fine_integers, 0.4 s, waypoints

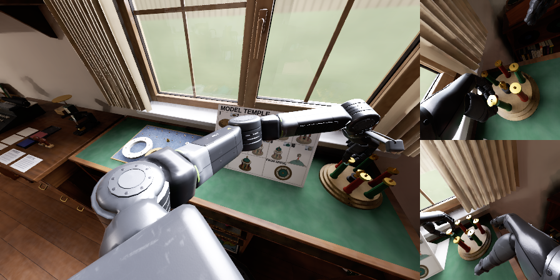R 628 -198 198, 1 80 -60, 100 -4 -4, 96, tips 15 -12 123, 21 106 124, 4 106 125, -13 107 122, -28 104 102. L 674 38 151, 0 -1 -100, -90 44 0, 21, tips 15 -29 125, 24 -65 125, 6 -64 125, -10 -42 56, -22 -42 50. Base. Head 54 41. Camera 74 67 583, 40 61 -68, 80 -59 -5
62836,-19805,19787,-17068,-16054,-8139,9600,1497,-1196,12309,2110,10565,12424,396,10623,12531,-1253,10669,12162,-2814,10436,10222,67435,3847,15116,16568,-26611,143,2054,1525,-2870,12456,2377,-6462,12518,613,-6387,12523,-1002,-4244,5612,-2188,-4160,5050,0,0,0,9376,7139

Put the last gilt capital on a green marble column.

62840,-19811,19787,-17077,-16071,-8139,9600,1493,-1193,12310,2113,10562,12425,394,10620,12531,-1256,10666,12164,-2816,10434,10224,67450,3873,13694,16575,-26617,139,599,1689,-4466,11981,2268,-5782,12331,595,-5699,12256,-1051,-4190,5675,-2152,-4163,5038,10,-10,2,9376,7139
